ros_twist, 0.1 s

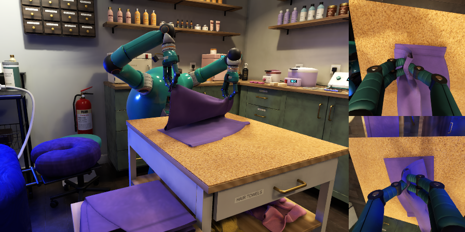R 517 -375 1005, 23 -5 -97, -95 21 -24, 0, tips 0 -7 143, 12 8 145, -12 7 145. L 542 43 914, -8 2 -100, 98 -20 -8, 2, tips 0 9 143, 12 -11 145, -12 -9 145. Base. Camera 1267 -1100 1102, -70 68 -22, 70 72 1

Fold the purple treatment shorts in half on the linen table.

right_twist: {linear: {x: 0.110, y: -0.025, z: -0.081}, angular: {x: 0.07, y: 0.20, z: 0.00}}
right_gripper: {position: 0.000}
right_thumb: {thumb_x: 0.000, thumb_y: 0.000, thumb_z: 0.000}
right_index: {index_x: 0.000, index_y: 0.000, index_z: 0.000}
right_middle: {middle_x: 0.000, middle_y: 0.000, middle_z: 0.000}
left_twist: {linear: {x: 0.058, y: -0.011, z: -0.033}, angular: {x: 0.04, y: 0.08, z: -0.01}}
left_gripper: {position: 0.000}
left_thumb: {thumb_x: 0.000, thumb_y: 0.000, thumb_z: 0.000}
left_index: {index_x: 0.000, index_y: 0.000, index_z: 0.000}
left_middle: {middle_x: 0.000, middle_y: 0.000, middle_z: 0.000}
cmd_vel: {linear: {x: 0.000, y: 0.000}, angular: {z: 0.00}}
